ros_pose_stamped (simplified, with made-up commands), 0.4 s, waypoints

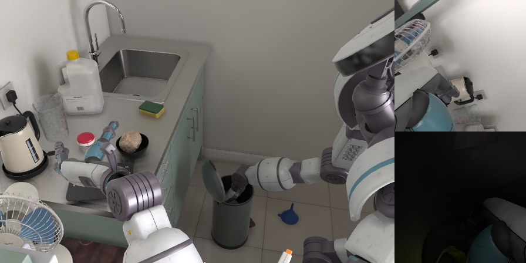R 476 -466 147, -38 21 -90, 88 -22 -42, 72, tips 22 12 153, 30 104 155, 6 105 155. L 798 106 1040, 34 -94 0, -87 -32 39, 119, tips 21 13 152, 30 -130 154, 6 -130 154. Camera 392 726 1599, 17 -77 -61, -98 -21 0
right_pose: {position: {x: 0.4758, y: -0.4656, z: 0.1475}, orientation: {x: -0.776, y: -0.590, z: 0.087, w: 0.204}}
right_gripper: {position: 0.0725}
right_thumb: {thumb_x: 0.0215, thumb_y: 0.0115, thumb_z: 0.1532}
right_index: {index_x: 0.0296, index_y: 0.1042, index_z: 0.1547}
right_middle: {middle_x: 0.0060, middle_y: 0.1046, middle_z: 0.1548}
left_pose: {position: {x: 0.7980, y: 0.1064, z: 1.0397}, orientation: {x: 0.649, y: -0.284, z: 0.487, w: 0.510}}
left_gripper: {position: 0.1190}
left_thumb: {thumb_x: 0.0214, thumb_y: 0.0135, thumb_z: 0.1519}
left_index: {index_x: 0.0299, index_y: -0.1296, index_z: 0.1536}
left_middle: {middle_x: 0.0058, middle_y: -0.1301, middle_z: 0.1545}

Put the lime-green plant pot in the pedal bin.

right_pose: {position: {x: 0.4747, y: -0.4739, z: 0.3025}, orientation: {x: -0.757, y: -0.641, z: 0.063, w: 0.111}}
right_gripper: {position: 0.0726}
right_thumb: {thumb_x: 0.0221, thumb_y: 0.0110, thumb_z: 0.1532}
right_index: {index_x: 0.0295, index_y: 0.1038, index_z: 0.1547}
right_middle: {middle_x: 0.0060, middle_y: 0.1048, middle_z: 0.1549}
left_pose: {position: {x: 0.7977, y: 0.1066, z: 1.0399}, orientation: {x: 0.649, y: -0.284, z: 0.487, w: 0.510}}
